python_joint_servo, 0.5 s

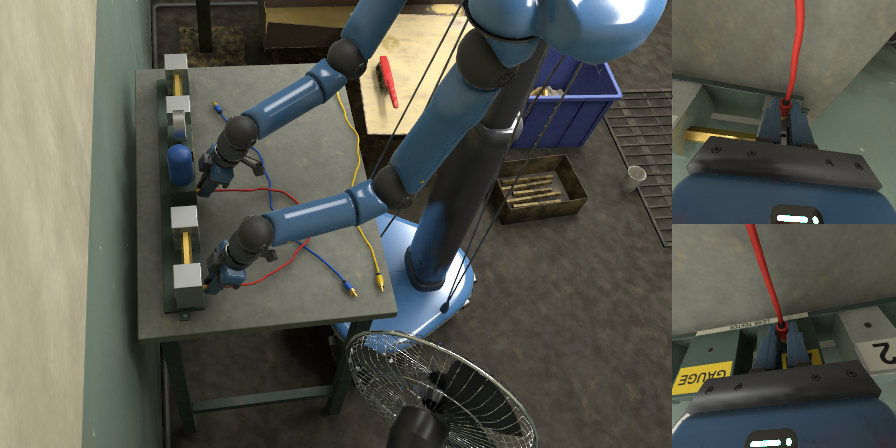R joints -32 26 62 -14 -67 35, 605 55 55, 41 0 -91, 0 100 0, 14. L joints 14 13 80 6 -69 -15, 604 325 54, 43 0 -90, 0 100 0, 15. Torso joints 804. Base. Camera 595 1067 1439, -18 -53 -83, -98 16 11
right.servo_j([-0.558, 0.453, 1.082, -0.237, -1.173, 0.609])
right.gripper.move(0.014)
left.servo_j([0.248, 0.233, 1.399, 0.109, -1.197, -0.262])
left.gripper.move(0.015)
torso.move(0.804)
base.move(0.000, 0.000, 0.000)

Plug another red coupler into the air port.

right.servo_j([-0.559, 0.449, 1.086, -0.237, -1.176, 0.609])
right.gripper.move(0.031)
left.servo_j([0.250, 0.227, 1.408, 0.117, -1.197, -0.264])
left.gripper.move(0.032)
base.move(-0.001, 0.000, 0.001)
